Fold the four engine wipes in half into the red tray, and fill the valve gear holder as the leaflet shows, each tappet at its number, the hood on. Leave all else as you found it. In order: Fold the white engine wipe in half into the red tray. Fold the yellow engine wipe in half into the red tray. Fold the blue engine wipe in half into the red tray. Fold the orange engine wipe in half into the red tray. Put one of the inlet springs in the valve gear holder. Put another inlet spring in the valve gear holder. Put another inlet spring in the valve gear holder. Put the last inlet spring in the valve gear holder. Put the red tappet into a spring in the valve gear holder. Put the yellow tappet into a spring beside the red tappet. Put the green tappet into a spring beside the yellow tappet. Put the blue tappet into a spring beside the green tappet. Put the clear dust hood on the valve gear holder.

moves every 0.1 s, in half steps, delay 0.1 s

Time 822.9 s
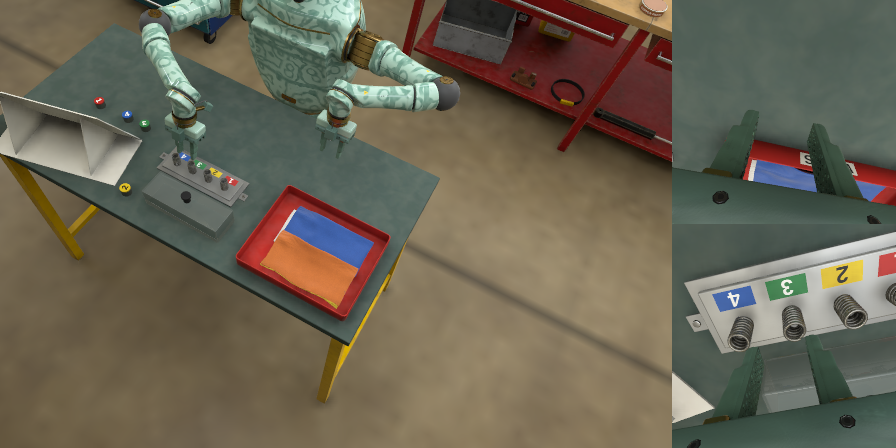C559 R413834507492598484589500454038e387778581 L522828510492598485589500454044e599773525

R451490578
R448492584
R447494587
R445496583503500501503
R446498576
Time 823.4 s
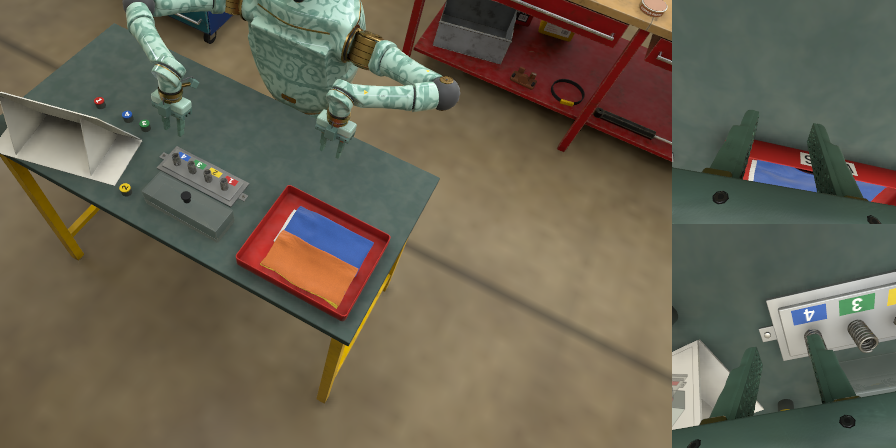C559 R400831527492598484589499454041e372776601 L522828510492598485589500454044e599773525

R449500568
R448500561
R443502557
R441504552
R436504547500500500503
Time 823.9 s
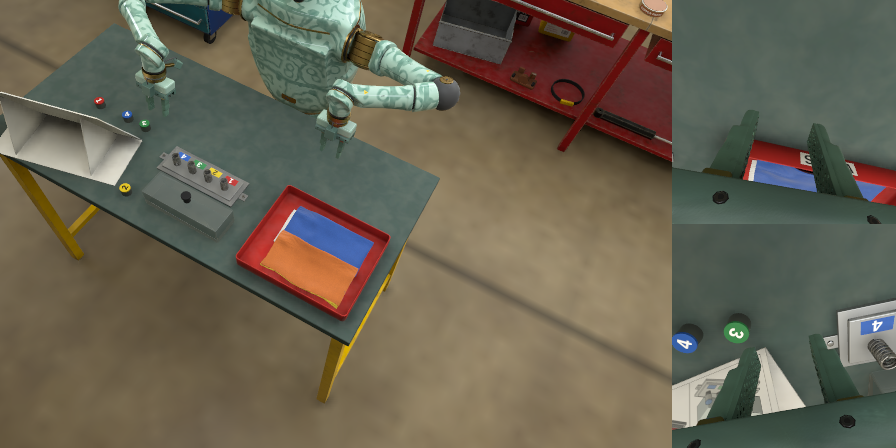C559 R385831545492598484589500454044e365779622 L522827510492598485589500454044e599773525

R435504544
R432506543
R431506541
R428506540
R429508537
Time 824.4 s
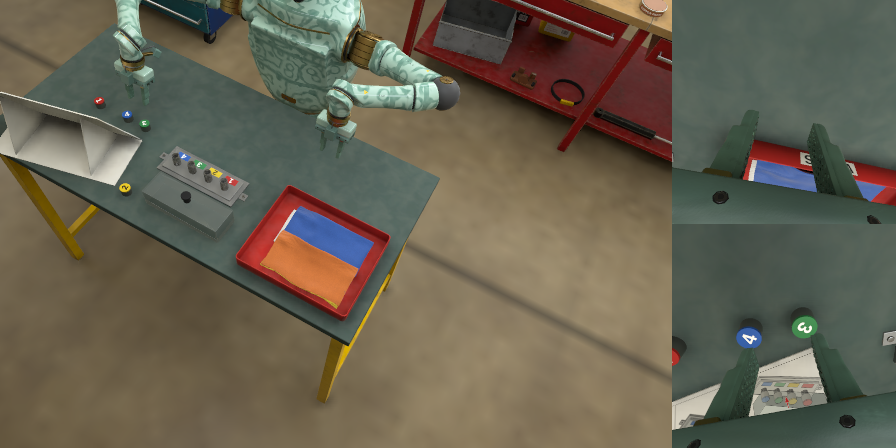C559 R367833557492598484589500454047e363783638 L522827510492598485589500454044e599773525

R431508536500500500503
R432508534
R434510533
R435514527
R435516526501500502500
